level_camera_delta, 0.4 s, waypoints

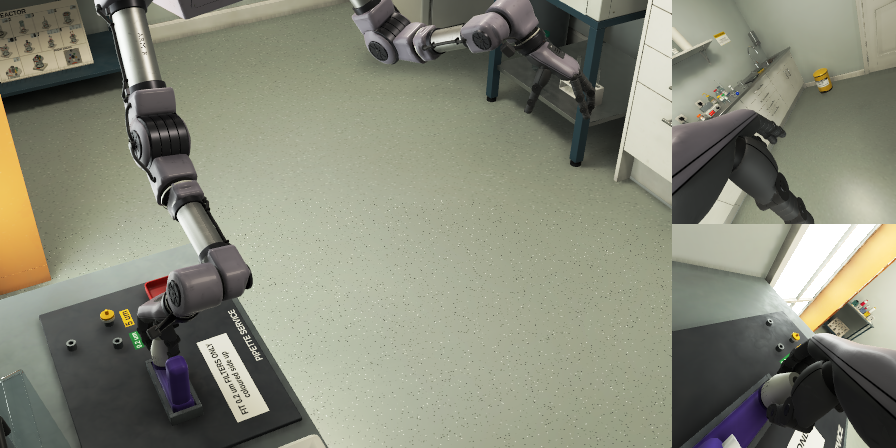R -336 1136 1161, 0 100 1, -72 -1 69, 36, tips 15 20 124, 23 72 126, 5 70 126, -12 43 56, -28 40 50. L 435 929 1626, 6 99 -12, -94 9 32, 96, tips 15 12 123, 26 -105 124, 5 -106 125, -16 -106 122, -40 -102 103. Base. Camera 1990, -1 60 80, 100 2 0

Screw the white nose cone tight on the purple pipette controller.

R500500500499469499508t500495500i500506500m500506500r500499502l500500500 L500500500 B500500500
